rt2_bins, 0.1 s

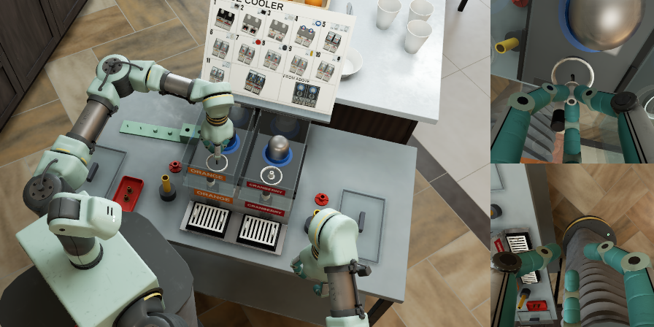R 393 -327 406, 0 0 -100, -100 0 0, 31, tips 0 -23 147, 20 12 147, -21 12 147. L 505 155 276, -3 -2 -100, 99 -13 -2, 8, tips 0 11 146, 10 -6 146, -11 -7 146. Base. Camera -34 -498 1512, 39 38 -84, 74 -67 4

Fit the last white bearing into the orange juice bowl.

0 128 128 128 128 128 128 200 128 128 128 128 128 128 128 128 128 128 128 126 128 128 128 255 128 128 128 128 128 128 128 128 128 128 128 128
